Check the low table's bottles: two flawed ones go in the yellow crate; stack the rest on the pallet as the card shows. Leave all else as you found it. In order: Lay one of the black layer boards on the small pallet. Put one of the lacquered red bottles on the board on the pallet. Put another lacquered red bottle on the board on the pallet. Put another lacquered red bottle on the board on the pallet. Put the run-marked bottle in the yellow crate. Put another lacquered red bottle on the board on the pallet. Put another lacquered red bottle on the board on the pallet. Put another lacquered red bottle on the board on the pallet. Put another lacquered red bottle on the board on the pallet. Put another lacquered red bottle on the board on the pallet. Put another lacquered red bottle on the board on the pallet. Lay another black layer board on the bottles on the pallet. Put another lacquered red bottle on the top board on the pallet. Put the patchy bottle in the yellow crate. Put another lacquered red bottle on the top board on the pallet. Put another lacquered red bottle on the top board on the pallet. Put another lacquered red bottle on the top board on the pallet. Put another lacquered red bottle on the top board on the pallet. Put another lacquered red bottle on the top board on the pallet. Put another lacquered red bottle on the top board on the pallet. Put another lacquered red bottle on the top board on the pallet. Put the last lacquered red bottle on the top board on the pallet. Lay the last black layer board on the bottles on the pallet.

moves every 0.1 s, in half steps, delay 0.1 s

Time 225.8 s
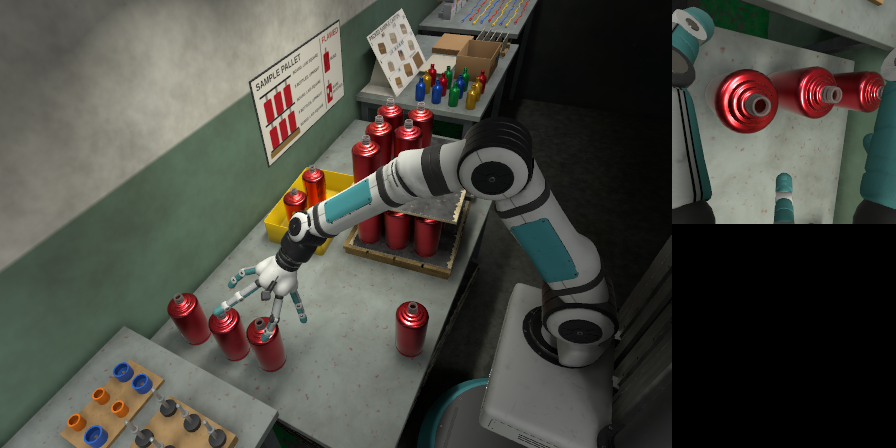C543 R437702393442579478465500594149t500417647i611464631m548567647r452567647l388464630e550593380

R504596500t500509500m494491500r506492500
R504584500t500507500m494491500r506491500
R503566502t500505500m494491500r506491500
R503548502t500505500m494491500r506491500
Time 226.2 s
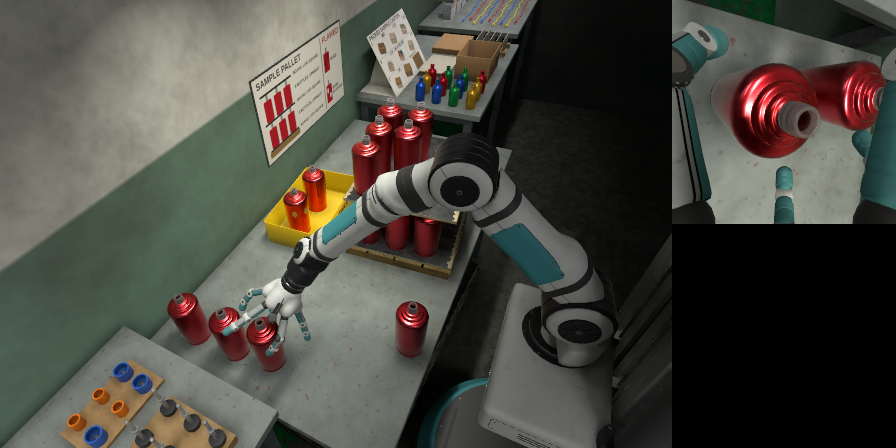C543 R437722393442579479466500594125t500428647i611464631m541556647r459557647l388464630e541601383

R503524499t500506500m494491500r506491500
R503506499t500507500m493491500r506491500
Rt500508500m493491500r507491500
R502500501t500508500m493491500r507491500
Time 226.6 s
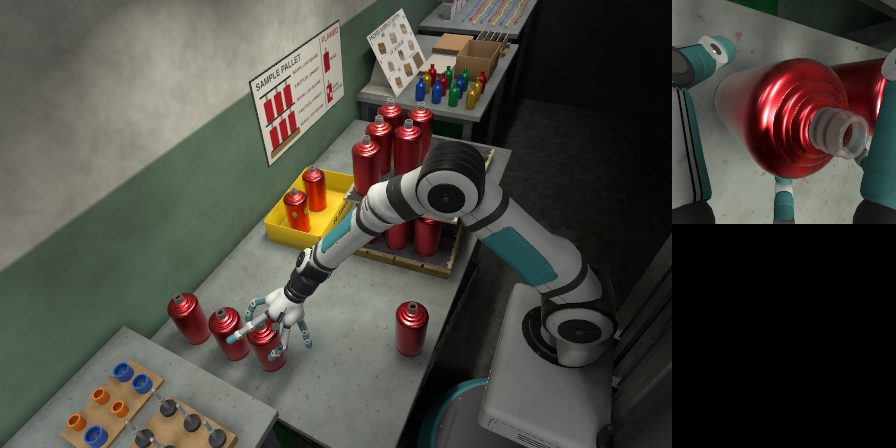C543 R437727393442579479466500594100t500437647i611464631m533545647r467545647l388464630e539603384

R502500501t500508500m493491500r507491500
Rt500508500m493491500r507490500
R504500500t500509500m500500499r503495500
Rt500510499r504495499
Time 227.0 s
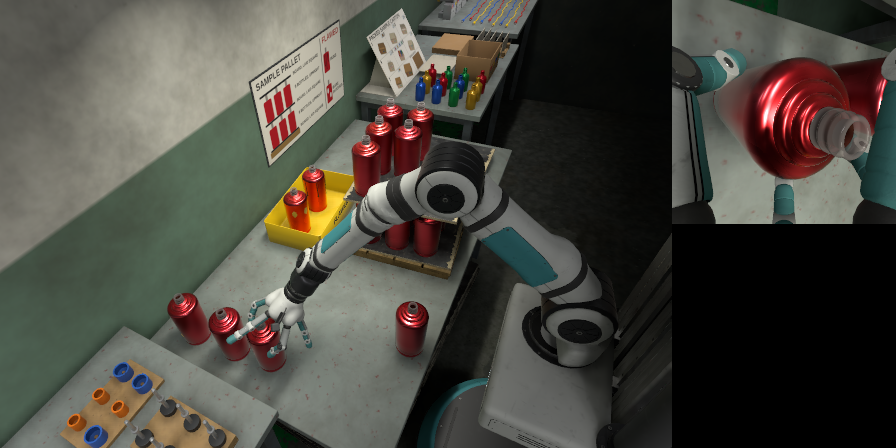C543 R437727393442579479466500594081t500446647i611464631m528538647r474536647l388464630e539603384

R503500499t500504499m499498499r501499499
Rt500511497i501500499m490486496r508488496l502500502
Rt500523493i498501502m482476491r514478491l506502505
Rt500533488i495502504m478471487r519472487
